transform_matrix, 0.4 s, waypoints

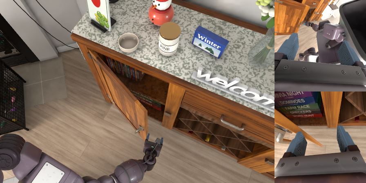R 218 -823 477, 73 -47 -50, -56 -83 -5, 72. L 498 119 1188, -30 -94 -18, -89 20 42, 94. Camera -42 -703 1805, 41 -8 -91, -29 -95 -5
right matrix: 0.389 -0.563 0.729 0.218 -0.318 -0.825 -0.467 -0.823 0.865 -0.050 -0.500 0.477; gripper: 0.072
left matrix: 0.352 -0.887 -0.298 0.498 -0.288 0.200 -0.937 0.119 0.891 0.416 -0.185 1.188; gripper: 0.094

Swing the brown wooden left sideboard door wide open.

right matrix: 0.453 -0.556 0.697 0.258 -0.308 -0.831 -0.463 -0.866 0.837 -0.005 -0.547 0.509; gripper: 0.078
left matrix: 0.352 -0.887 -0.298 0.498 -0.288 0.200 -0.937 0.119 0.890 0.416 -0.185 1.188
